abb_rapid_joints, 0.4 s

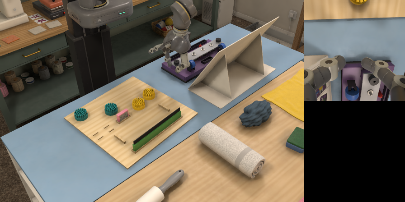R joints -56 62 -66 98 -100 -86 -9, 571 112 982, -17 -4 -98, -98 -12 17, 27, tips 0 -28 175, 30 123 158, 0 22 176, -30 123 158. Torso joints 848. Base. Camera 1562 -632 1808, -65 41 -64, 56 83 -4
MoveAbsJ [-56.5,61.6,-65.9,98.0,-99.9,-86.1,-8.8], vmax, fine, tool0;
g_MoveTo 27.0;
Set_thumb [0.0,-27.9,174.8];
Set_index [30.3,123.1,158.2];
Set_middle [0.0,22.5,176.3];
Set_ring [-30.3,123.5,157.8];
Set_torso [848.4];
Set_base [0.0,0.0,0.0];

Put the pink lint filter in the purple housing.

MoveAbsJ [-47.2,62.4,-67.2,98.5,-99.8,-84.1,-21.7], vmax, fine, tool0;
g_MoveTo 30.9;
Set_thumb [0.0,-28.2,176.1];
Set_index [30.3,124.4,156.6];
Set_middle [0.0,26.4,178.1];
Set_ring [-30.3,124.8,157.2];
Set_base [0.1,0.1,0.0];
